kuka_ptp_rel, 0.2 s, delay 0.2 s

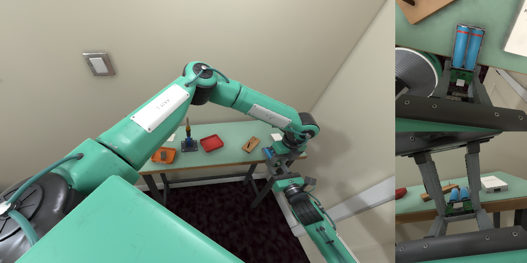R joints 16 35 -43 108 -7 -10 43, 609 -78 -4, 78 63 -4, 63 -78 0, 47. L joints 98 1 -112 77 -77 70 -69, 598 -87 23, 0 0 -100, 63 -77 -1, 40. Torso joints 549. Head 30 44. Camera 126 39 544, 62 36 -70, 50 -87 0

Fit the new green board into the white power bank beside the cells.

R: GRIP(37.8)
L: PTP_REL {A1 -0.04, A2 -0.19, A3 -0.01, A4 -0.32, A5 0.12, A6 0.25, A7 -0.17}
L: GRIP(37.8)
